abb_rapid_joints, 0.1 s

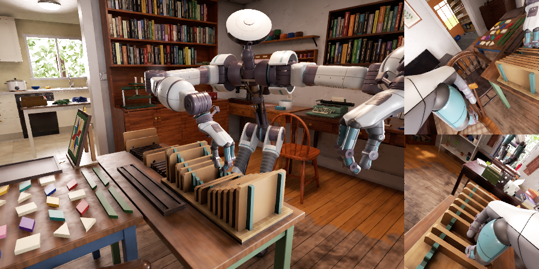R joints 114 18 -97 89 90 -48 -5, 710 188 140, -3 -4 -100, 25 97 -5, 18, tips 19 40 153, 30 79 154, 6 79 155. L joints 109 66 -71 63 108 -72 -47, 805 616 279, 0 0 -100, -76 65 0, 17, tips 19 -40 153, 30 -78 155, 6 -78 155. Torso joints 427. Base. Camera 1430 637 487, -77 -58 -26, -59 80 -1
T_ROB_R: MoveAbsJ [114.4,17.9,-97.0,89.5,90.4,-47.7,-4.8], vmax, fine, tool0;
T_ROB_R: g_MoveTo 18.4;
T_ROB_R: Set_thumb [18.7,40.3,152.8];
T_ROB_R: Set_index [30.3,79.2,154.4];
T_ROB_R: Set_middle [5.6,79.1,154.5];
T_ROB_L: MoveAbsJ [109.2,66.2,-70.7,62.7,108.2,-72.3,-47.3], vmax, fine, tool0;
T_ROB_L: g_MoveTo 17.4;
T_ROB_L: Set_thumb [19.1,-40.0,152.9];
T_ROB_L: Set_index [29.6,-77.8,155.0];
T_ROB_L: Set_middle [6.1,-77.8,154.7];
Set_torso [426.8];
Set_base [0.0,0.0,0.0];

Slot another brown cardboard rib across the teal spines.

T_ROB_R: MoveAbsJ [116.9,22.7,-96.7,94.5,92.3,-48.9,-4.7], vmax, fine, tool0;
T_ROB_R: g_MoveTo 18.5;
T_ROB_R: Set_thumb [18.4,40.0,153.5];
T_ROB_R: Set_index [30.5,79.1,154.4];
T_ROB_R: Set_middle [5.6,79.0,154.6];
T_ROB_L: MoveAbsJ [109.4,66.2,-70.7,62.9,108.0,-72.3,-47.1], vmax, fine, tool0;
T_ROB_L: g_MoveTo 17.3;
T_ROB_L: Set_thumb [18.9,-39.8,152.7];
T_ROB_L: Set_index [29.6,-77.7,155.0];
T_ROB_L: Set_middle [6.2,-77.7,154.7];
